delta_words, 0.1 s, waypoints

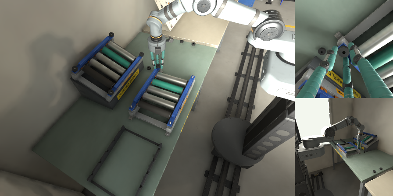R 1 708 784, 0 100 1, 90 0 -44, 34. Base. Camera 799, -8 80 60, 100 10 0

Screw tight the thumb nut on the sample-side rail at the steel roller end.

R left 1 ccw 27 close 1 B500500500
